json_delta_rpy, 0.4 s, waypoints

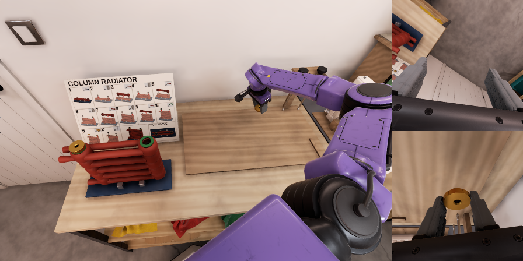R 462 -617 105, -4 -37 -93, 99 -12 1, 41. L 469 372 460, 0 0 -100, 0 100 0, 94. Base. Head -33 52. Camera 114 -41 695, 52 -34 -78, -54 -84 0

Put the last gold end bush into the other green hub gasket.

{"right": {"position": {"x": 0.0, "y": 155.9, "z": 57.7}, "rotation": {"roll": 0.3, "pitch": 0.5, "yaw": 0.4}, "grip": 0.32}, "left": {"position": {"x": -0.1, "y": 0.3, "z": -0.1}, "rotation": {"roll": 0.0, "pitch": -0.1, "yaw": 0.0}}, "base": {"forward": 0.1, "left": 0.0, "turn_left": 0.0}, "head": {"pan": 0.1, "tilt": 0.0}}
